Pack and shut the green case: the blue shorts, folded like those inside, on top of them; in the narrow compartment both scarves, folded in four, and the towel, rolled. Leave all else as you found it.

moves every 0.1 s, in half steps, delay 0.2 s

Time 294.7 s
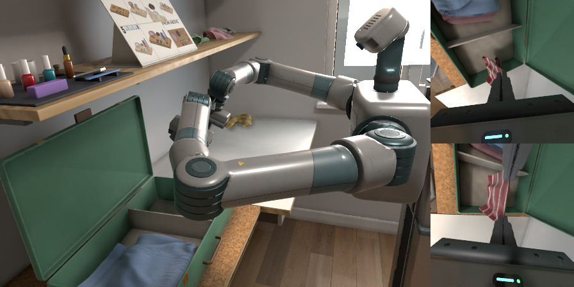C522 R471620530460590514415457530002e541564594 L462620504475584548415457530003e486580389

R418532533505500515500e490534495 L420532532505500515500
R418532533505500515500e490538495 L420532532505500515500
R418532533506500516500e488534489 L420532532505500515500
R418532533506500516500 L417532532506500516500
R417532532505500515500 L417532532505498515500
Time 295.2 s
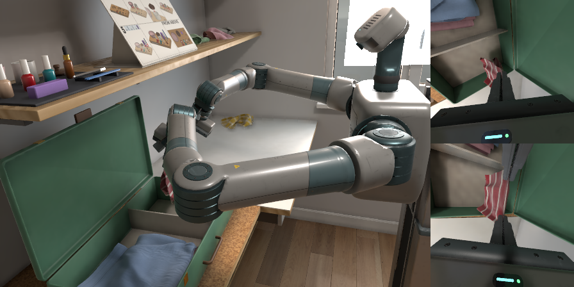C522 R454627536452586517419449528002e539569593 L445627510467580551419449529003e484585393

R415532530505500515500 L415532530505498515500
R418534531505498515500 L418534531505498515500
R424538528505498515500 L426540527506500513500
R433544526503500513500 L434542525506500513500
R446548520503500510500 L446548520
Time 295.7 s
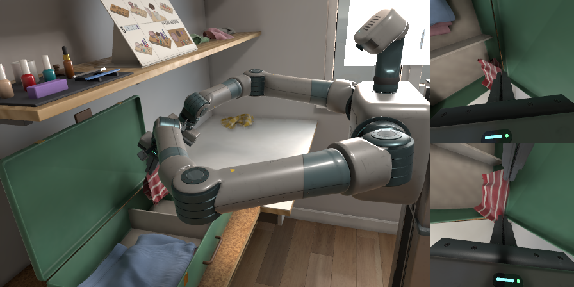C522 R437634542444580520424441527002e536576589 L428634516460575553424441527003e483591400

R461552515 L458550515e499528533
R472548511 L472546511
R482538507 L482538507
R493524504 L493524504
R498510501
